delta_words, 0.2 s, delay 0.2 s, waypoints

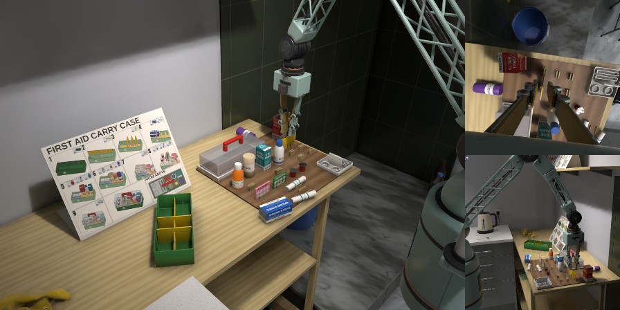R 224 747 1423, 0 100 0, 69 0 -73, 27. Camera 847, 0 52 85, 100 0 0

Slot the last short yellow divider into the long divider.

R down 18 near 1 tipaway 0
